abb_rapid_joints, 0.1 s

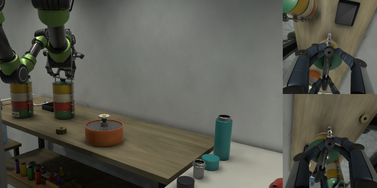R joints -48 45 65 -14 -72 -160, 567 277 1065, 0 -1 -100, -89 -46 1, 20, tips 0 -22 146, 12 18 147, -12 14 146. L joints 26 21 108 14 -90 163, 567 426 1065, 0 -1 -100, 100 6 0, 24, tips 0 22 146, 12 -17 147, -12 -20 147. Torso joints 705. Base. Camera -539 -1051 1322, 79 58 -21, 60 -80 2
T_ROB_R: MoveAbsJ [-47.8,45.3,64.5,-13.6,-72.3,-160.1], vmax, fine, tool0;
T_ROB_R: g_MoveTo 20.3;
T_ROB_R: Set_thumb [0.0,-21.5,145.7];
T_ROB_R: Set_index [11.5,17.8,147.5];
T_ROB_R: Set_middle [-11.5,14.1,146.5];
T_ROB_L: MoveAbsJ [25.8,20.5,107.6,14.4,-90.4,162.8], vmax, fine, tool0;
T_ROB_L: g_MoveTo 23.6;
T_ROB_L: Set_thumb [0.0,22.2,145.6];
T_ROB_L: Set_index [11.5,-17.1,146.9];
T_ROB_L: Set_middle [-11.5,-19.8,147.1];
Set_torso [705.2];
Set_base [0.0,0.0,0.0];

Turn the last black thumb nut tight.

T_ROB_R: MoveAbsJ [-47.2,45.0,65.2,-9.6,-71.1,-166.5], vmax, fine, tool0;
T_ROB_R: g_MoveTo 3.8;
T_ROB_R: Set_thumb [0.0,-16.5,142.7];
T_ROB_R: Set_index [11.5,10.8,144.5];
T_ROB_R: Set_middle [-11.5,9.1,144.5];
T_ROB_L: MoveAbsJ [24.7,20.3,108.0,9.6,-89.4,168.0], vmax, fine, tool0;
T_ROB_L: g_MoveTo 19.6;
T_ROB_L: Set_thumb [0.0,20.2,144.6];
T_ROB_L: Set_index [11.5,-16.1,145.9];
T_ROB_L: Set_middle [-11.5,-17.9,146.1];
Set_base [0.1,0.0,0.0];
